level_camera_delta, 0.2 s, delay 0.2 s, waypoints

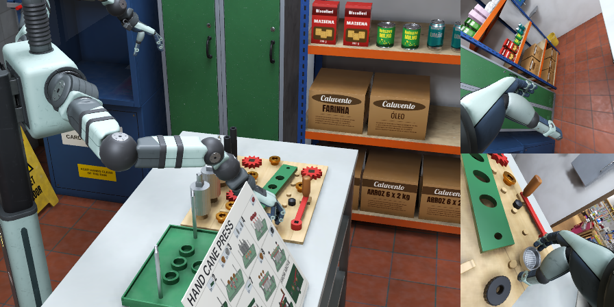R 65 979 1466, 0 100 1, 100 0 6, 56, tips 13 5 105, 20 73 105, 5 74 105, -8 34 55. L -314 766 2248, 0 100 0, -87 0 -50, 81, tips 13 10 103, 18 -89 104, 3 -89 105, -11 -90 102. Base. Camera 1013, -1 47 88, 100 3 0

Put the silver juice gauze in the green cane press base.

R500500500500500500489t500506500i500494500m500492500r500500501 L500501501500500500500 B500499500
